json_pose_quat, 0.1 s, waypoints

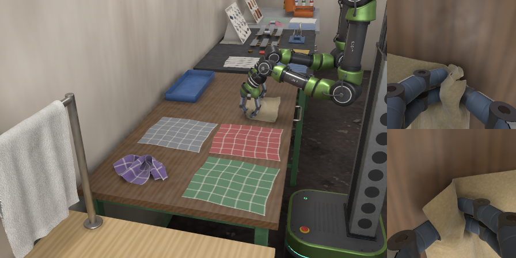R 460 -126 858, 0 1 -100, -100 1 0, 0, tips 0 -1 145, 12 13 147, -12 18 145. L 462 98 858, 0 0 -100, 100 -1 0, 0, tips 0 4 145, 12 -13 146, -12 -14 146. Base. Camera 252 1702 1585, 26 -86 -45, -96 -28 -3
{"right": {"position": [0.460, -0.126, 0.858], "rotation": [0.003, -0.702, 0.712, 0.002], "gripper": 0.000, "thumb": [0.000, -0.001, 0.145], "index": [0.012, 0.013, 0.147], "middle": [-0.012, 0.018, 0.145]}, "left": {"position": [0.462, 0.098, 0.858], "rotation": [0.001, -0.710, -0.704, -0.001], "gripper": 0.000, "thumb": [0.000, 0.004, 0.145], "index": [0.012, -0.013, 0.146], "middle": [-0.012, -0.014, 0.146]}, "base": [0.000, 0.000, 0.000]}

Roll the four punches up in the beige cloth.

{"right": {"position": [0.460, -0.127, 0.866], "thumb": [0.000, 0.027, 0.125], "index": [0.012, -0.014, 0.134], "middle": [-0.012, 0.000, 0.138]}, "left": {"position": [0.462, 0.098, 0.865], "rotation": [0.002, -0.709, -0.705, -0.002], "thumb": [0.000, -0.026, 0.124], "index": [0.012, 0.012, 0.134], "middle": [-0.012, 0.010, 0.135]}}
